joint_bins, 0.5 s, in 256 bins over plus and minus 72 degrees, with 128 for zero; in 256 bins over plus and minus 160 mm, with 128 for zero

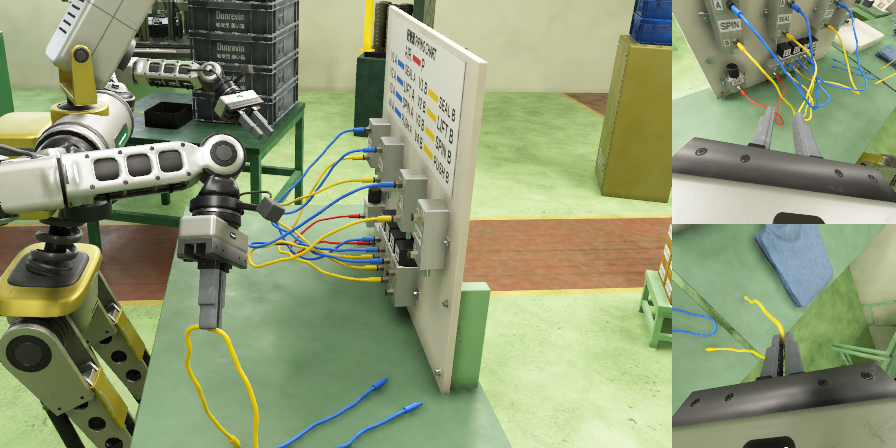R joints 18 107 -10 111 -107 105 33, 315 -565 298, -5 -60 -80, -35 -74 57, 5. L joints 76 110 -75 122 -43 43 -52, 379 339 281, 61 -60 -52, -71 -71 -1, 25. Torso joints 411. Base. Camera 383 -1331 758, 10 91 -39, 99 -9 3

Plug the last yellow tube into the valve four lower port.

104 145 152 121 160 122 144 0 128 128 128 128 128 128 128 59 129 128 128 128
